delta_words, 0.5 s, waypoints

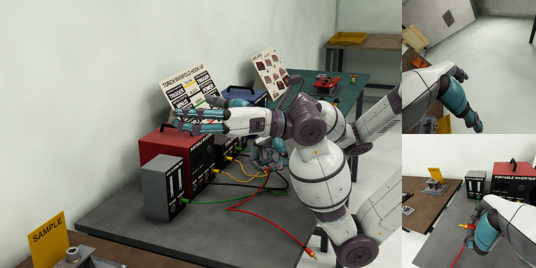R 186 687 1401, -11 82 -56, -90 15 40, 1, tips 23 42 132, 27 71 135, 9 55 79. L -24 333 1028, -87 -10 49, 49 2 87, 119, tips 21 14 152, 30 -130 154, 6 -130 154. Base. Camera 881, -2 36 93, 100 4 0

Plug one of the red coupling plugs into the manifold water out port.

R right 21 up 1 away 111 tipaway 1 cw 16 tipright 3 close 1t504514494i503486492m500500500 L right 0 tipaway 0t500500500i500500500m500500500 B500500500
